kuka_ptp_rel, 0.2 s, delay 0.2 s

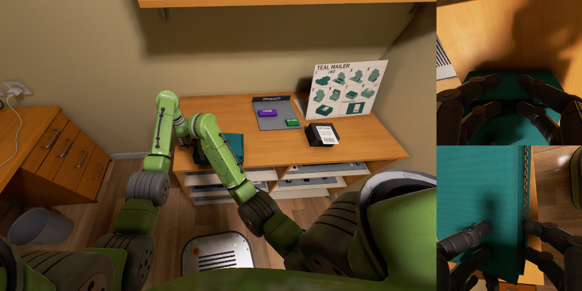R joints -28 -11 60 71 116 141 -18, 492 -23 862, 23 -5 -97, -95 21 -24, 36, tips 18 -28 146, 18 24 145, -18 24 145, -18 -32 146. L joints -10 14 53 41 65 -137 -128, 571 52 847, -4 -22 -97, 97 -25 1, 16, tips 19 16 146, 18 -16 147, -18 -17 146, -18 17 146. Torso joints 644. Base. Camera 100 -10 1480, 56 -8 -82, -15 -99 0

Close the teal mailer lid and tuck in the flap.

R: PTP_REL {A1 0.47, A2 0.94, A3 -1.00, A4 -1.10, A5 0.85, A6 0.31, A7 -0.13}
R: GRIP(40.3)
R: SET_thumb({thumb_x 0.1, thumb_y -1.3, thumb_z -0.8})
R: SET_index({index_x 0.0, index_y 2.6, index_z -0.5})
R: SET_middle({middle_x 0.0, middle_y 0.9, middle_z -0.2})
R: SET_ring({ring_x 0.0, ring_y -1.3, ring_z 0.0})
L: PTP_REL {A1 0.01, A2 0.17, A3 -0.11, A4 -0.12, A5 -0.03, A6 0.05, A7 -0.05}
L: GRIP(16.7)
